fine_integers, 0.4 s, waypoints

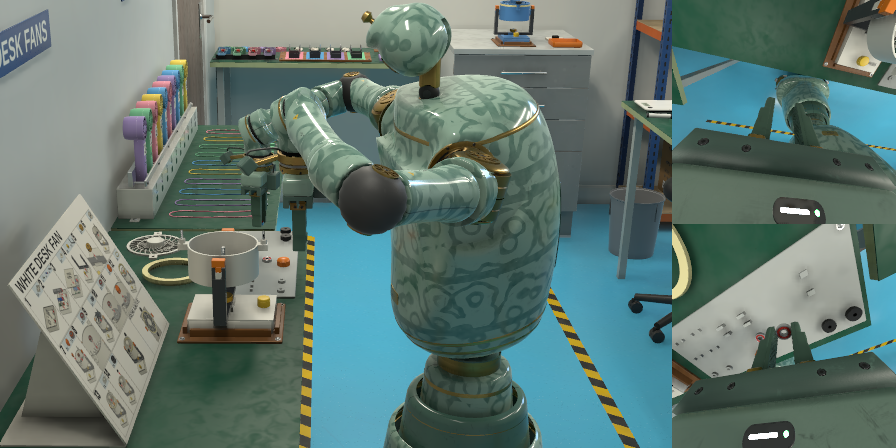R 376 -403 75, 1 0 -100, -42 -91 0, 21. L 367 184 242, -1 -1 -100, -18 -98 1, 26. Base. Camera 577 1683 807, -17 -93 -33, -98 17 1
37632,-40255,7535,30666,-6761,110,2057,36665,18358,24194,31224,-2853,-110,2612,0,0,0

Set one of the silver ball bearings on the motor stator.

41605,-26530,14081,30965,-5217,65,0,36703,18377,24176,31220,-2853,-112,2612,3,3,3
